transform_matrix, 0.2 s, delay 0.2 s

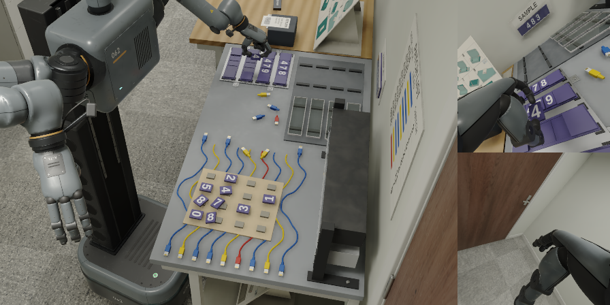R 358 -519 483, 0 0 -100, 71 -71 0, 96, tips 17 -13 122, 29 106 123, 6 107 125, -18 107 121. L 236 599 61, 1 0 -100, -90 -44 -1, 19, tips 17 -22 108, 26 -70 109, 6 -45 64, -13 -42 57. Base. Camera 902 -933 1296, -31 61 -73, 89 45 -1
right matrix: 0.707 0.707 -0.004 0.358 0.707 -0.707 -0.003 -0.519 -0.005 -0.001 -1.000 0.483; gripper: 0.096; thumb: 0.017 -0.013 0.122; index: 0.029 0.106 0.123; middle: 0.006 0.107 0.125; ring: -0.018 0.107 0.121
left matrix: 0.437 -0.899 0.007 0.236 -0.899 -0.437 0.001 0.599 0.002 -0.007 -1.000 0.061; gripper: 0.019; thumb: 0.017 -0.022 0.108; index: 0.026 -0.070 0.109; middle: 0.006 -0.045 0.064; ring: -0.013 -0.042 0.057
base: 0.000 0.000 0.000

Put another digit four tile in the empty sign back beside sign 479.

right matrix: 0.708 0.707 -0.005 0.359 0.707 -0.708 -0.004 -0.518 -0.006 -0.001 -1.000 0.482
left matrix: 0.436 -0.900 -0.001 0.200 -0.900 -0.436 0.006 0.634 -0.006 -0.002 -1.000 0.030; gripper: 0.003; thumb: 0.018 -0.029 0.106; index: 0.026 -0.064 0.107; ring: -0.013 -0.041 0.057
